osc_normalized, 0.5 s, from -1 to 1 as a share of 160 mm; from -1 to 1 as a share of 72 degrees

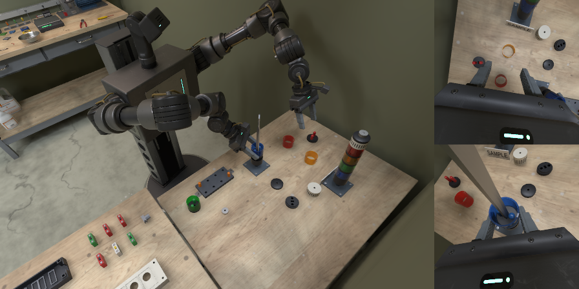R 534 70 94, 67 29 -68, 39 -92 -1, 49. L 647 250 182, 38 -7 -92, -18 -98 0, 62. Base. Camera 880 -498 862, -48 48 -73, 76 64 -8

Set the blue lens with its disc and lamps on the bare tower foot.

[0.003, 0.004, -0.074, -0.001, 0.001, -0.007, 0.22, 0.000, 0.000, 0.000, 0.000, 0.000, 0.000, -0.13, 0.000, 0.000, 0.000]
